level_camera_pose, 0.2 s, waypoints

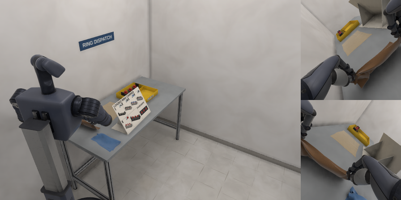R -526 1153 1525, 5 99 10, 46 -11 88, 0, tips 14 41 125, 21 53 126, 3 52 125, -13 47 121, -27 49 109. L -700 1153 1636, 7 99 9, -63 11 -77, 0, tips 14 -39 125, 21 -51 126, 4 -50 125, -13 -47 122, -28 -49 109. Base. Camera 1246, 0 51 86, 100 0 0
R369788631505599510546489588000t500500500i500500500m500500500r500500500l500500500 L325788659507599509437511423000t500500500i500500500m500500500r500500500l500500500 B500500500

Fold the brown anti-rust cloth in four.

R366791627506599512546487588000t505537480i498478490m502490495l499500500 L323791655508599510437513423000t506463480i498522490m501510494
